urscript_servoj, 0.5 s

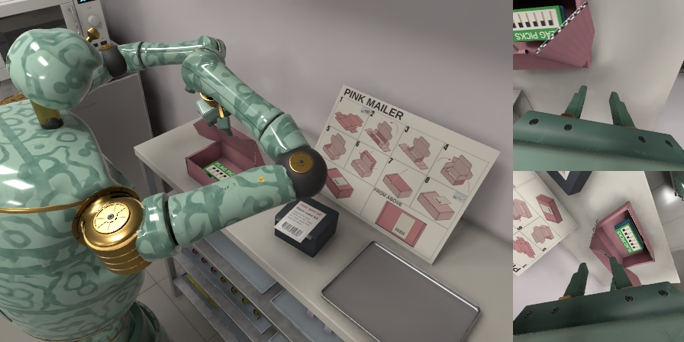R joints 111 31 -70 120 128 -126 63, 462 -88 250, 46 9 -88, -83 39 -39, 40. L joints 103 27 -84 81 127 -112 75, 580 129 127, 7 -7 -99, 26 96 -5, 42. Torso joints 280. Base. Camera -44 -702 775, 52 56 -65, 73 -68 0
servoj([1.9358, 0.5472, -1.2299, 2.0932, 2.2340, -2.2022, 1.0952]) # right
rq_move(162) # right
servoj([1.7953, 0.4723, -1.4721, 1.4072, 2.2155, -1.9473, 1.3131]) # left
rq_move(158) # left
set_torso([0.280])
set_base([0.000, 0.000, 0.0000])

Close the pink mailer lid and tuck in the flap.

servoj([1.8952, 0.7228, -1.2279, 2.1775, 2.1959, -2.1418, 1.2785]) # right
rq_move(171) # right
servoj([1.9075, 0.7322, -1.4246, 1.9541, 2.1017, -1.9484, 1.3619]) # left
rq_move(174) # left
set_base([0.000, 0.000, 0.0001])
